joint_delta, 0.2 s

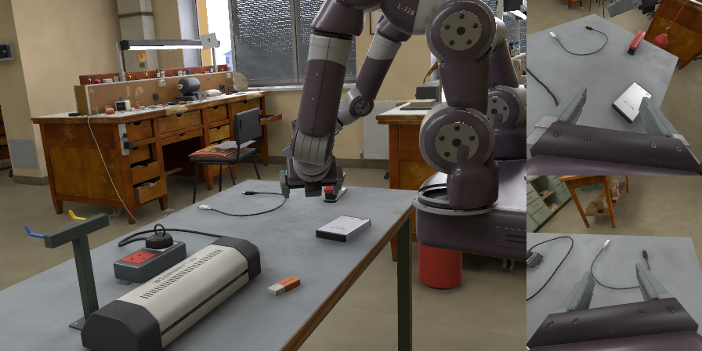R joints 6 18 29 104 -49 -35 -154, 581 -143 977, 76 36 -54, 42 -91 -1, 74. L joints 18 -1 46 122 -84 -53 -163, 378 104 947, 44 -69 -57, -83 -55 2, 94. Torso joints 660. Base. Camera -148 993 1220, 57 -79 -22, -82 -58 -7

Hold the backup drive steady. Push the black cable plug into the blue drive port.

R506609445389436543583498 L465547489462424505505500 B500500500
